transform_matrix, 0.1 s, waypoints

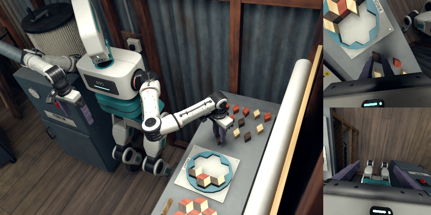R 370 42 1174, 0 0 -100, 0 -100 0, 128. L 88 612 949, 0 0 -100, -43 -90 0, 30. Base. Camera 877 923 2073, -55 -43 -71, -47 87 -16
right matrix: 1.000 0.000 0.001 0.370 0.000 -1.000 0.001 0.042 0.001 -0.001 -1.000 1.174; gripper: 0.128
left matrix: 0.903 -0.430 -0.001 0.088 -0.430 -0.903 0.000 0.612 -0.001 0.000 -1.000 0.949; gripper: 0.030
base: 0.000 0.000 0.000

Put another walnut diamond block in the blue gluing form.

right matrix: 1.000 0.000 0.001 0.370 0.000 -1.000 0.002 0.042 0.001 -0.002 -1.000 1.175
left matrix: 0.935 -0.356 -0.002 0.104 -0.356 -0.935 0.003 0.613 -0.003 -0.002 -1.000 0.957; gripper: 0.021
